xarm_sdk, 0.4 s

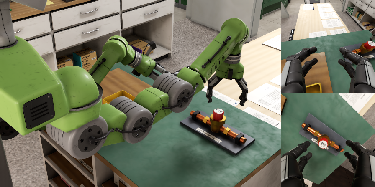R 700 -227 1013, 0 0 -100, 56 -83 0, 94, tips 18 -55 147, 18 55 147, -18 55 147, -18 -55 147. L 650 28 1027, 75 -23 -62, -29 -96 0, 60, tips 18 38 147, 18 -38 147, -18 -38 147, -18 38 147. Base. Camera -314 -815 1727, 60 61 -52, 71 -71 -1
right.set_servo_cartesian([700.0, -226.5, 1012.6, -179.8, 0.1, 34.4])
right.set_gripper_position(636)
right.move_thumb(18.4, -55.2, 147.0)
right.move_index(18.4, 55.1, 146.8)
right.move_middle(-18.4, 55.1, 146.8)
right.move_ring(-18.4, -55.2, 146.8)
left.set_servo_cartesian([649.8, 28.3, 1026.6, 179.7, -52.0, -16.6])
left.set_gripper_position(402)
left.move_thumb(18.4, 37.8, 146.9)
left.move_index(18.4, -37.8, 146.7)
left.move_middle(-18.4, -37.8, 146.7)
left.move_ring(-18.4, 37.8, 146.7)
base.move(0.0, 0.0, 0.0)

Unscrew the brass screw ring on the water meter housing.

right.set_servo_cartesian([700.0, -226.9, 1003.6, -179.8, 0.2, 34.4])
right.move_thumb(18.4, -55.3, 147.0)
right.move_index(18.4, 55.4, 146.6)
right.move_middle(-18.4, 55.4, 146.6)
right.move_ring(-18.4, -55.4, 146.6)
left.set_servo_cartesian([649.7, 28.3, 1018.0, 179.7, -52.0, -16.6])
left.set_gripper_position(405)
left.move_thumb(18.4, 38.0, 146.9)
left.move_index(18.4, -38.1, 146.7)
left.move_middle(-18.4, -38.1, 146.7)
left.move_ring(-18.4, 38.1, 146.7)
base.move(-0.1, 0.0, 0.0)
